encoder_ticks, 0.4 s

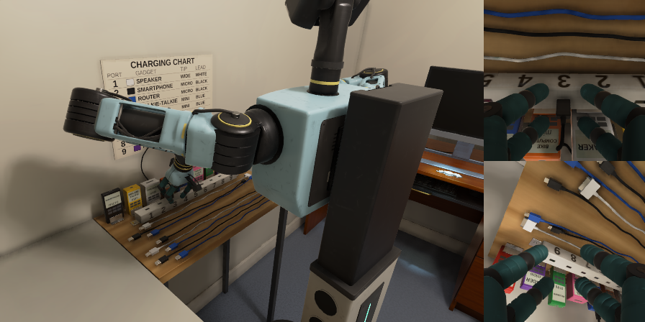R joints 114 71 -124 136 77 -54 -66, 404 -175 137, 30 28 -91, -69 73 0, 29, tips 19 -23 131, 19 23 131, -19 18 131, -19 -18 131. L joints 101 43 -125 122 55 -64 10, 454 160 56, 40 5 -92, -14 99 0, 29, tips 19 23 131, 19 -22 131, -19 -23 131, -19 22 131. Torso joints 691. Base. Camera -322 557 579, 68 -60 -42, -65 -76 5
3348,2859,633,3599,2928,1431,1294,29,19,-23,131,19,23,131,-19,18,131,-19,-18,131,3193,2537,625,3441,2669,1323,2157,29,19,23,131,19,-22,131,-19,-23,131,-19,22,131,691,0,0,2048

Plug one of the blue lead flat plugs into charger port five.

3349,2859,634,3598,2930,1430,1293,29,19,-23,131,19,23,131,-19,19,130,-19,-19,131,3293,2544,656,3465,2847,1264,2018,19,19,19,131,19,-16,130,-19,-16,130,-19,16,130,690,0,0,2048
